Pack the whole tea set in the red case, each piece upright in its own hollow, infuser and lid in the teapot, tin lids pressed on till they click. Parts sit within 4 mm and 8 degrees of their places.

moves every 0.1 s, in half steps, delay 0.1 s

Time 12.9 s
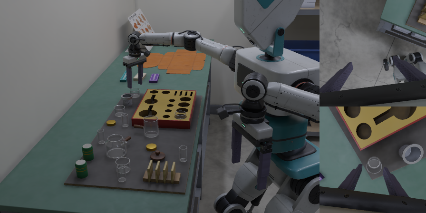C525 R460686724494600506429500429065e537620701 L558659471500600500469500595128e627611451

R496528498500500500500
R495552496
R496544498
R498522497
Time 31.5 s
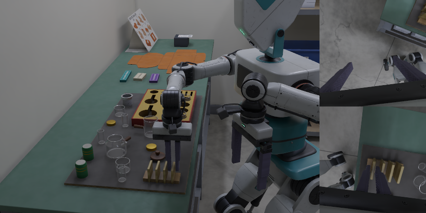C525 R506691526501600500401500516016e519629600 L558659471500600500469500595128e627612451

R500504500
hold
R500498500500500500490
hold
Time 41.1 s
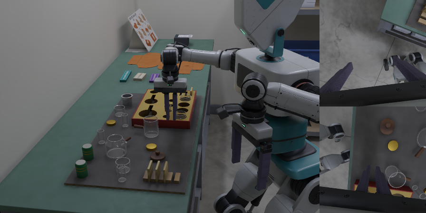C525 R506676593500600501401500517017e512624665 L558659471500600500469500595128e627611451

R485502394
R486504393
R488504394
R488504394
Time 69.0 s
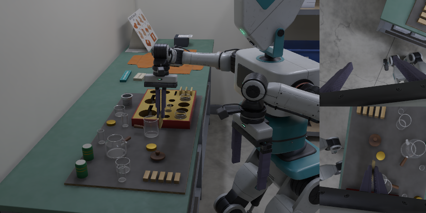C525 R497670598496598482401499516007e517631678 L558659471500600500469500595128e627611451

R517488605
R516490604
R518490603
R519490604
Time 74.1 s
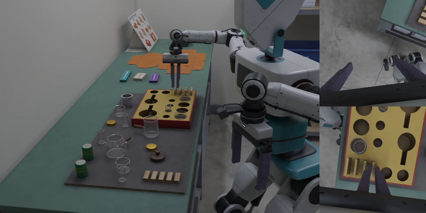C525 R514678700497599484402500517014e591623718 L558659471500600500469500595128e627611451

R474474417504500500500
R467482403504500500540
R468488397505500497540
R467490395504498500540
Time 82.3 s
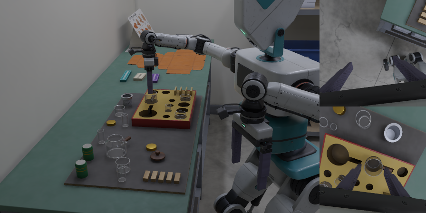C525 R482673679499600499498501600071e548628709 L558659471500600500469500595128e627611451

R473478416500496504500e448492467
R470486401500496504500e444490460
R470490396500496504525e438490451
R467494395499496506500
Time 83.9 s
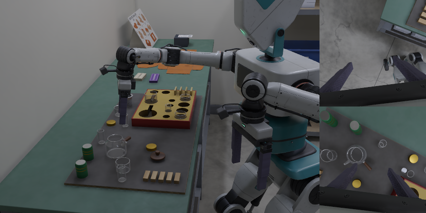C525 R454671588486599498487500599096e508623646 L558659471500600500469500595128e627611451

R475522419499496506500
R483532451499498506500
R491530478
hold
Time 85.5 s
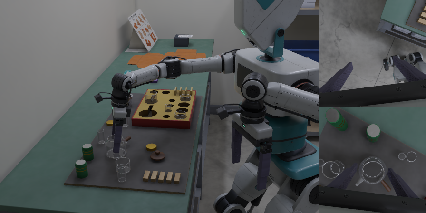C525 R449691574483599497483500599096e508632634 L558659471500600500469500595128e627611451

hold
R500500500
hold
hold
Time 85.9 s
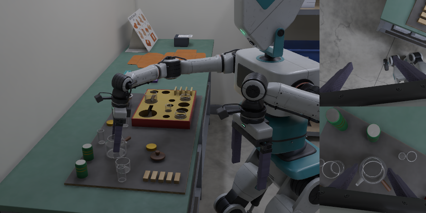C525 R449691574483599497484500599081e508632634 L558659471500600500469500595128e627611451

hold
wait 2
R502478506
R506460517500498500500
R519454545500492500500
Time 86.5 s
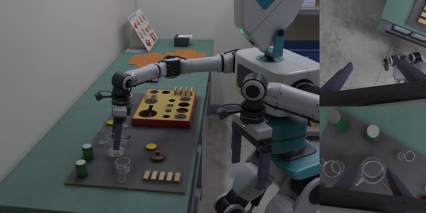C525 R450687576483598497483500599081e508630636 L558659471500600500469500595128e627611451

R532460572500488500500
R538464590499486498500
R540468593499484498500
R541472595501484497500
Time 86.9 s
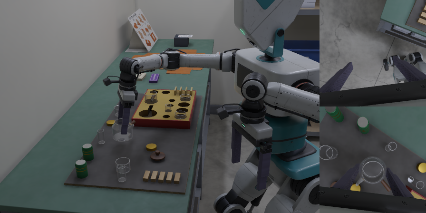C525 R457679594482598494472500596081e510628659 L558659471500600500469500595128e627611451

R539476596501484497500
R540478597501484497500
R542480596502484499500
R542486596502484499500
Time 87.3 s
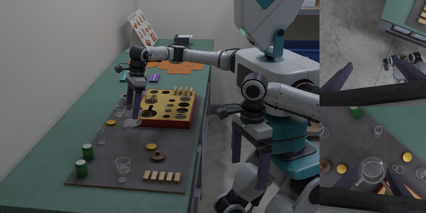C525 R468673618483598492459500591081e518628680 L558659471500600500469500595128e627611451

R541494599501484497500
R541500599501484497500
R541504595502484499500
R535510582502486499500
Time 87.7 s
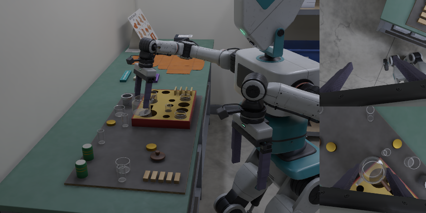C525 R477674639484598491448500586081e533629698 L558659471500600500469500595128e627611451

R527516566501490497500
R515520535
R505520511500498500500
R500516500
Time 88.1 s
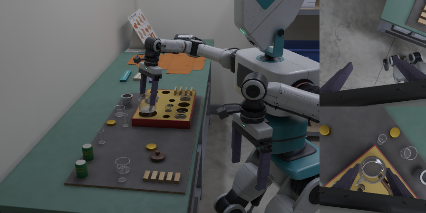C525 R480677646486598490445500584081e541630704 L558659471500600500469500595128e627611451

R500512500
R500508500
hold
hold
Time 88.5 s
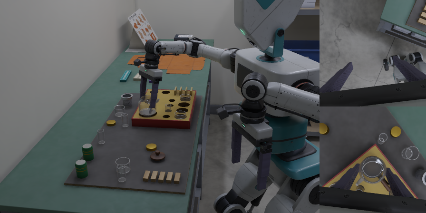C525 R480679646485598490445500584081e541630704 L558659471500600500469500595128e627611451

R500498500
hold
R500504500
R500510500
R500514500
R499518498
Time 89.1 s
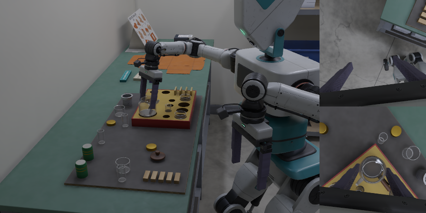C525 R480682646485598490445500584081e541631705 L558659471500600500469500595128e627611451

R500532500
R501544502
R500534500
R500518500
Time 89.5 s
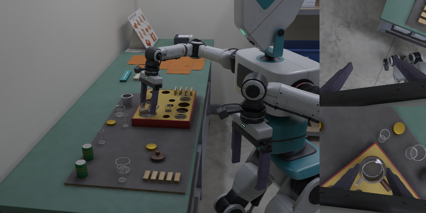C525 R480689646486598490445500584081e542632705 L558659471500600500469500595128e627611451

R500506500
hold
R500502500
hold
R500502500500500500510
hold
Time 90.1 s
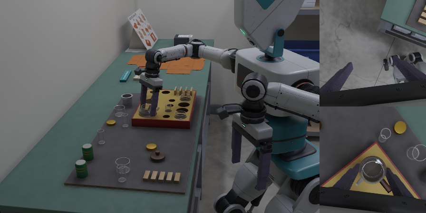C525 R480690646485598490445500584081e542632705 L558659471500600500469500595128e627611451

hold
hold
R500496500
R500478500
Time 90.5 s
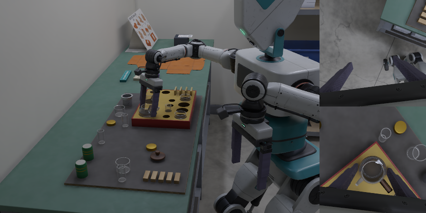C525 R480690646485598490445500584091e542632705 L558659471500600500469500595128e627611451

R500456500e494486499
R498440501
R495434508
R484450527502500496500
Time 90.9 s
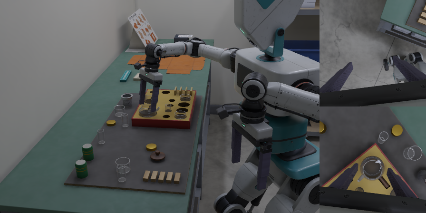C525 R479679646485598490445500584091e541629704 L558659471500600500469500595128e627611451

R470470550503500493500
R458486569505502492500
R453492579506502494483
R451498583506500494500
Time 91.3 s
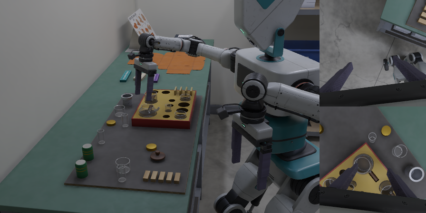C525 R471673661490599493446501584091e539629703 L558659471500600500469500595128e627611451

R450504586506500494500
R449512584506500494500
R451518583507500493500
R450524581508500495500
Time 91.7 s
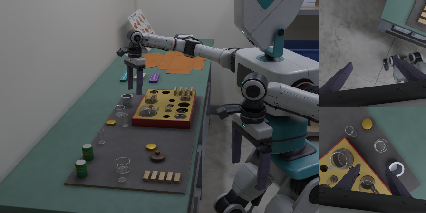C525 R461675677496600495446502584074e533628698 L558659471500600500469500595128e627611451

R452528578507500496500e465490463
R465530560505500497500
R477530538506500498500
R488520519
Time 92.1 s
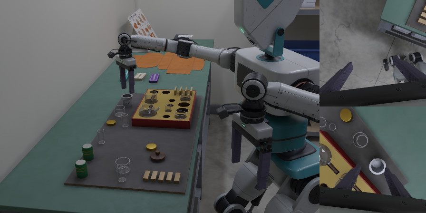C525 R453682692501600499446502584074e526627691 L558659471500600500469500595128e627610451

hold
hold
hold
R498518501
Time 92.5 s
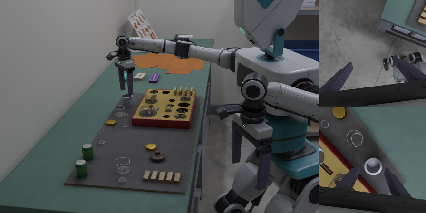C525 R452682693500600500446500584074e526628690 L558659471500600500469500595128e627610451

R498532501
R500528500
R500518500
R500508500
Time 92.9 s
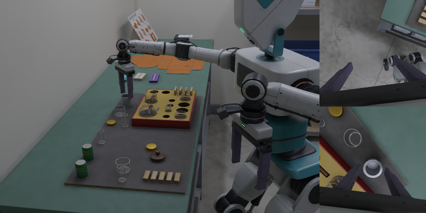C525 R452688693500600500446500584074e526630691 L558659471500600500469500595128e627610451

hold
hold
R500500500500500500482
hold
hold
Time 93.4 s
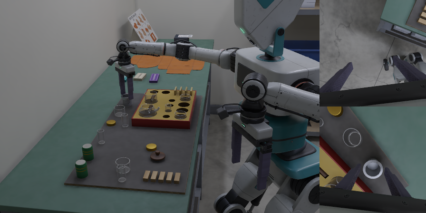C525 R452688693500600500446500584064e526630691 L558659471500600500469500595128e627610451

hold
hold
hold
R502480496
R507458489
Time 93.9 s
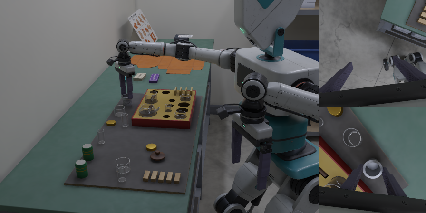C525 R452687693500600500446500584061e526629691 L558659471500600500469500595128e627610451

R518444469
R530438450
R537440439
R543446433
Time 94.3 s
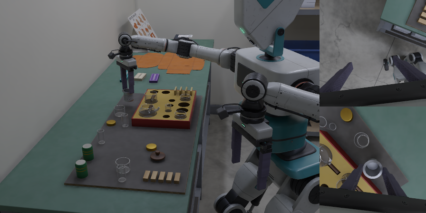C525 R458674683499600501446499584061e530626695 L558659471500600500469500595128e627610451

R545452429
R545456424
R545464422
R547472421
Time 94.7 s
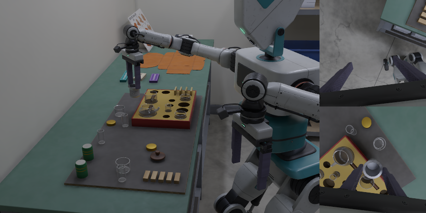C525 R468664667499600501446499584061e531625696 L558659471500600500469500595128e627610451

R549484420e502488499
R550496419e502482499
R544504427e498494497
R533512444
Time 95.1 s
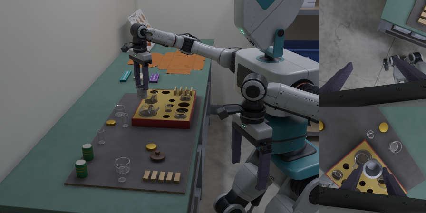C525 R477662651499600501446499584061e531623695 L558659471500600500469500595128e627611451

R517522468
R505524490
R500514500
hold
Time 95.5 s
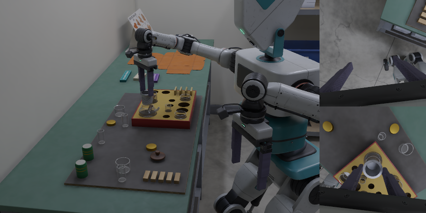C525 R480666646500600500446500584061e530624695 L558659471500600500469500595128e627611451

R500500500
hold
R500502500
R500506500
R500512500
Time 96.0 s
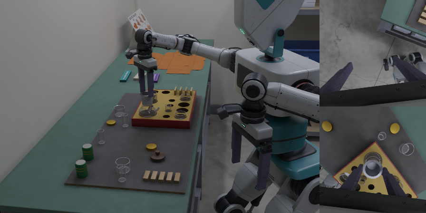C525 R480667646500600500446500584061e530624695 L558659471500600500469500595128e627611451

R500516500
R498520501
R498530501
R500542500
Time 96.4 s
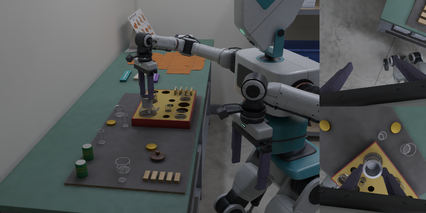C525 R480672646500600500446500584061e531626696 L558659471500600500469500595128e627611451

R500546500
R500544500
R500532500
R500518500
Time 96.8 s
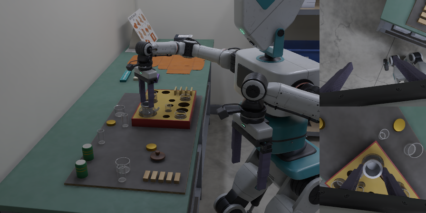C525 R480682646500600500446500584061e532629697 L558659471500600500469500595128e627611451

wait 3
R500502500500500500510
R500502500500500500508
hold
hold
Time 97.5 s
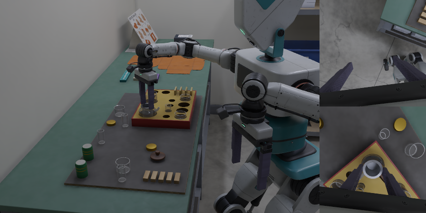C525 R480682646500600500446500584061e532629697 L558659471500600500469500595128e627611451

hold
hold
R501488497
R501470494
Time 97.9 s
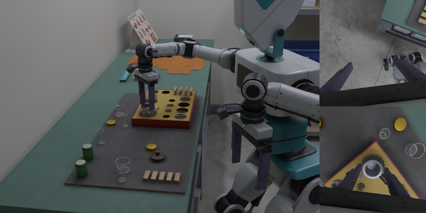C525 R480681646500600500446500584069e532629697 L558659471500600500469500595128e627611451

R504460476
R508466445
R511478420
R514486406e459486450
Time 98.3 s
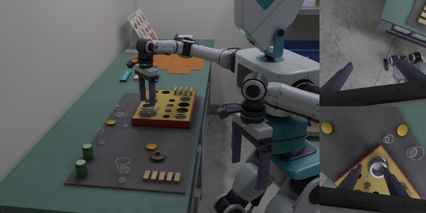C525 R481674635500600500446500584069e526627691 L558659471500600500469500595128e627611451

R515494400500500500463
R516504398
R516512398
R514516399
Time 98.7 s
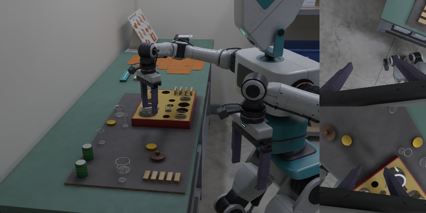C525 R485675609500600501446500584039e517625677 L558659471500600500469500595128e627611451

R514518399
R514520399
R515520400
R515522400498500501500
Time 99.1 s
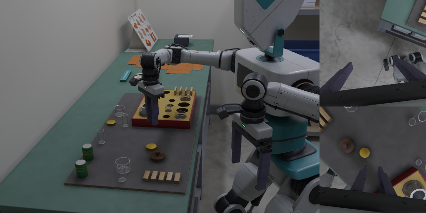C525 R488679589501600501446500584032e510626659 L558659471500600500469500595128e627611451

R513526402
R514530403
R513530416
R509528435
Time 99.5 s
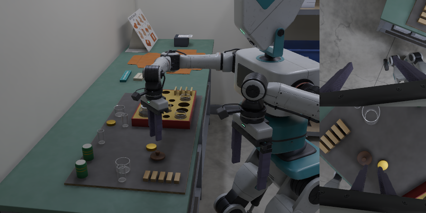C525 R491685568500600501446500584032e508628640 L558659471500600500469500595128e627611451

R506522461
R502510485
hold
hold
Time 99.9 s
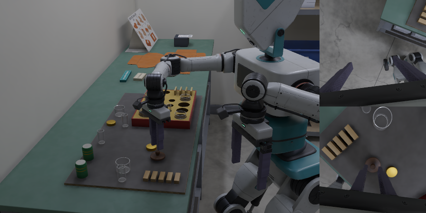C525 R492688563500600500446500584032e508629636 L558659471500600500469500595128e627611451

R500500500
R500514500
R500540500
R500546500
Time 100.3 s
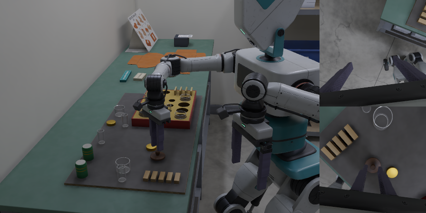C525 R492692563500600500446500584032e508631636 L558659471500600500469500595128e627611451

R500532500
R500514500
hold
hold
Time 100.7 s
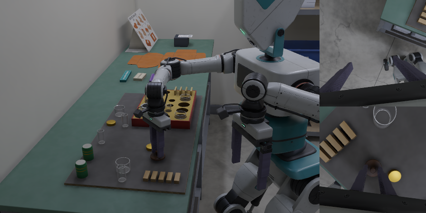C525 R492696563500600500446500584032e508634636 L558659471500600500469500595128e627611451

R500500500500500500478
hold
hold
hold
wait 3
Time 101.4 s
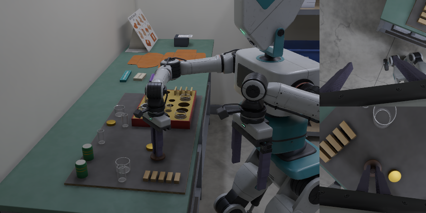C525 R492696563500600500446500584015e508634636 L558659471500600500469500595128e627611451

hold
R499478506
R498456515
R493446542
R489448569e501470561
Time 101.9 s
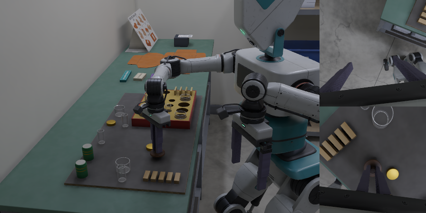C525 R491688567499600500446500584015e508630641 L558659471500600500469500595128e627611451

R488456586
R488462593
R486466594
R486468594
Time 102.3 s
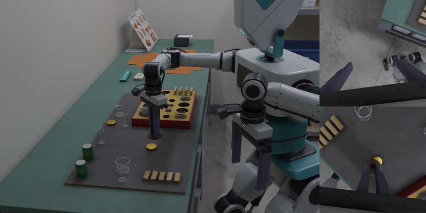C525 R488679588500600499446500584015e510626659 L558659471500600500469500595128e627611451

R484470595
R486472597
R486474597
R486476597
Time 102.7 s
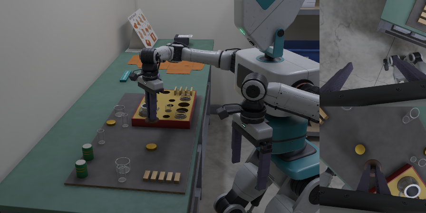C525 R485674607500600499446500584015e516625675 L558659471500600500469500595128e627611451

R486476597
R486478597
R485484600
R486488597
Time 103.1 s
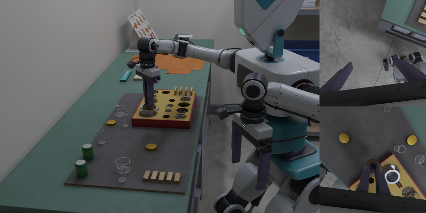C525 R482669628500600499446500584015e525625689 L558659471500600500469500595128e627611451

R487498584
R491508565
R495518536
R498522511
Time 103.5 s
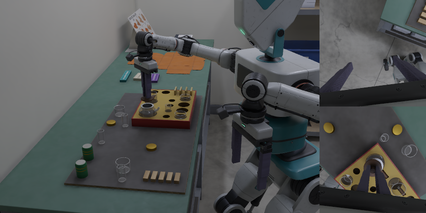C525 R480670646500600500446500584015e531626696 L558659471500600500469500595128e627611451

R500514500e505494504
Re500494500
hold
R500502500
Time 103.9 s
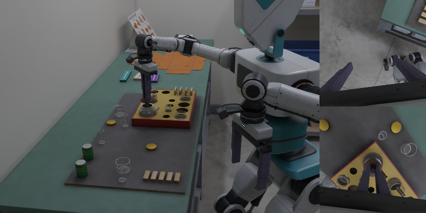C525 R480671646500600500446500584015e531626696 L558659471500600500469500595128e627611451

hold
R500506500
R500512500
R500518500
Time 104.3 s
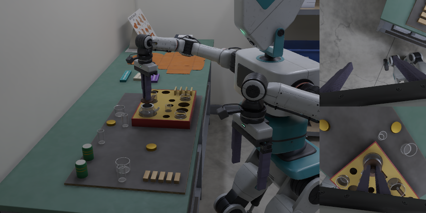C525 R480673646500600500446500584015e531626696 L558659471500600500469500595128e627611451

R500520500
R500518500
R499514498
R500512500
